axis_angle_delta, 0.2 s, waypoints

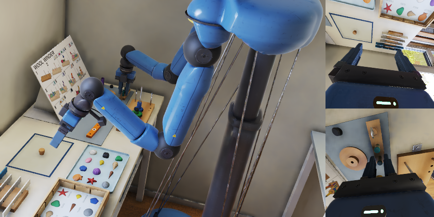R 463 -472 43, 0 0 -100, -100 0 0, 25. L 482 285 248, 43 0 -90, 0 100 0, 94. Base. Camera 31 1371 1071, 10 -86 -50, -97 -20 15

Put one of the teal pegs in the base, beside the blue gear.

right position: 0.0 0.0 0.0; gripper: 0.0
left position: 0.0 0.0 0.0
base: 0.0 0.0 0.0
